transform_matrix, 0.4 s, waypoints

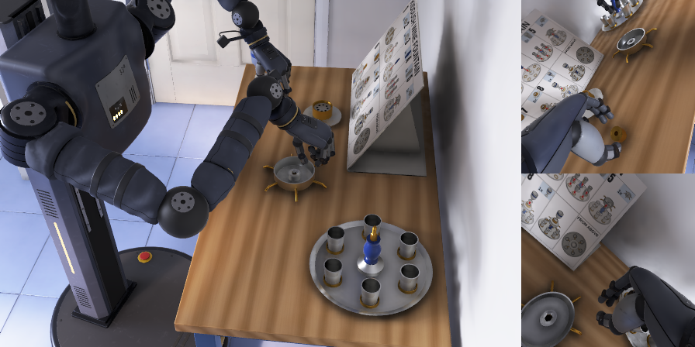R 522 116 119, 0 0 -100, 93 37 0, 12, tips 15 26 125, 24 52 126, 6 55 125, -10 40 66, -21 39 60. L 303 412 47, 0 0 -100, -92 39 0, 41, tips 15 -19 124, 24 -75 125, 7 -75 125, -10 -40 66, -21 -39 60. Base. Camera 853 -927 1086, -30 67 -68, 93 37 -4
right matrix: -0.366 0.931 -0.001 0.522 0.931 0.366 0.003 0.116 0.003 0.000 -1.000 0.119; gripper: 0.012; thumb: 0.015 0.026 0.125; index: 0.024 0.052 0.126; middle: 0.006 0.055 0.125; ring: -0.010 0.040 0.066; little: -0.021 0.039 0.060
left matrix: -0.389 -0.921 -0.002 0.303 -0.921 0.389 0.003 0.412 -0.002 0.003 -1.000 0.047; gripper: 0.041; thumb: 0.015 -0.019 0.124; index: 0.024 -0.075 0.125; middle: 0.007 -0.075 0.125; ring: -0.010 -0.040 0.066; little: -0.021 -0.039 0.060
base: 0.000 0.000 0.000

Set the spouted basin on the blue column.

right matrix: -0.366 0.931 -0.001 0.520 0.931 0.366 0.003 0.118 0.003 0.000 -1.000 0.117; gripper: 0.014; thumb: 0.014 0.029 0.125; index: 0.024 0.064 0.126; middle: 0.006 0.065 0.126; ring: -0.010 0.040 0.067
left thumb: 0.015 -0.019 0.125; index: 0.024 -0.074 0.126; middle: 0.006 -0.075 0.125; ring: -0.010 -0.040 0.067
